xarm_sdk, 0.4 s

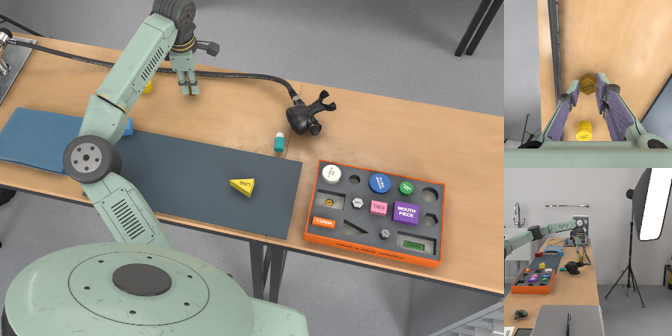R 786 194 37, 0 0 -100, -98 -19 0, 28. Camera 88 -147 1000, 45 12 -89, 22 -98 -2
arm.set_servo_cartesian([785.7, 194.0, 37.4, -179.9, -0.1, -79.1])
arm.set_gripper_position(195)

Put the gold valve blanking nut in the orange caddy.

arm.set_servo_cartesian([785.9, 194.3, 60.5, -179.9, -0.2, -79.1])
arm.set_gripper_position(136)
